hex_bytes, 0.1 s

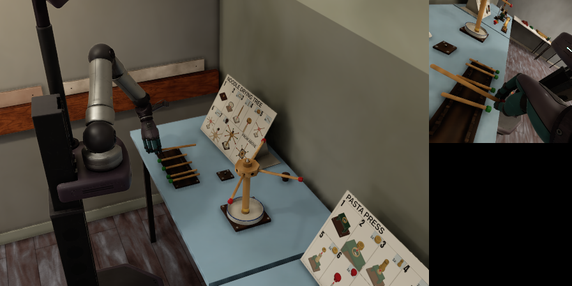R -259 1260 1855, 15 99 -2, 24 -6 -97, 7, tips 15 37 125, 21 57 127, 4 61 126, -12 50 118, -28 66 109. Base. Camera 2115, 0 55 83, 100 0 0

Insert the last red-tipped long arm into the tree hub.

87B8F57937F3800896FFF800800800800800800800800800800800800800800800800800800
